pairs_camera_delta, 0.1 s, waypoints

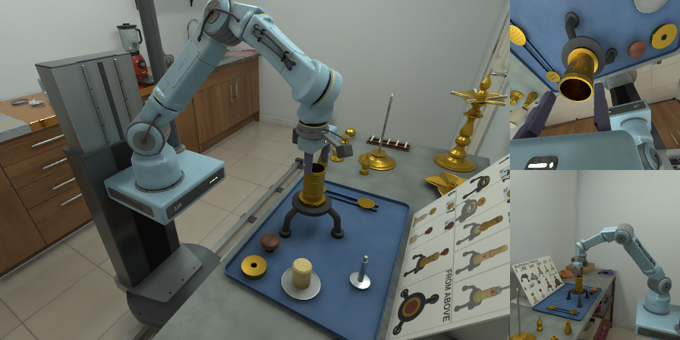R 129 -4 665, 3 85 53, -68 41 -60, 62. Base. Camera 552, -3 -85 -52

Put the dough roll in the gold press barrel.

position x=-1 y=+23 z=-70 rotation rx=-1.5 ry=-34.4 rz=-21.6 | base forward=+0 left=+0 turn_left=+0.0
